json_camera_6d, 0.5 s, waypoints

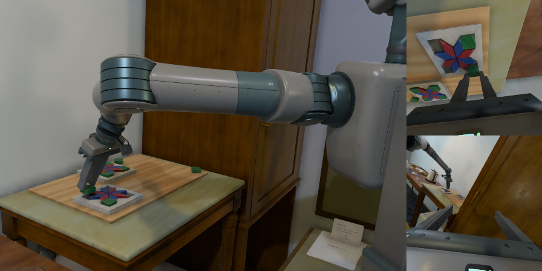R 601 -112 1459, -100 0 4, 4 -58 81, 128. L -349 143 1165, -44 80 42, -49 18 -85, 31. Base. Camera 509, 6 -97 -24
{"right": {"position": [0.601, -0.112, 1.459], "rotation": [-0.023, -0.815, -0.579, 0.035, -0.580, 0.814], "gripper": 0.128}, "left": {"position": [-0.349, 0.143, 1.165], "rotation": [0.755, 0.579, -0.309, -0.488, 0.179, -0.854], "gripper": 0.031}, "base": [0.000, 0.000, 0.000]}

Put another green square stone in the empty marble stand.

{"right": {"position": [0.601, -0.112, 1.459], "rotation": [-0.022, -0.814, -0.580, 0.036, -0.580, 0.814], "gripper": 0.128}, "left": {"position": [-0.348, 0.151, 1.166], "rotation": [0.750, 0.580, -0.318, -0.498, 0.177, -0.849], "gripper": 0.021}, "base": [0.000, 0.000, 0.000]}
